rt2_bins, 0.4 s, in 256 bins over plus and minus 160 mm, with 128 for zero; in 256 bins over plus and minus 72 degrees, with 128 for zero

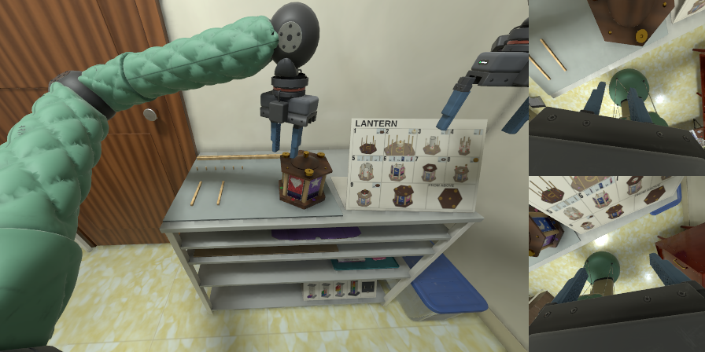R 561 -356 320, 0 0 -100, 0 -100 0, 110. L 527 26 252, 0 0 -100, -47 -88 0, 40. Base. Camera 146 12 447, 80 13 -59, 16 -99 0

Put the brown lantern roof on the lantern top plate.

1 128 128 128 128 128 128 0 128 128 128 128 128 128 162 128 128 128
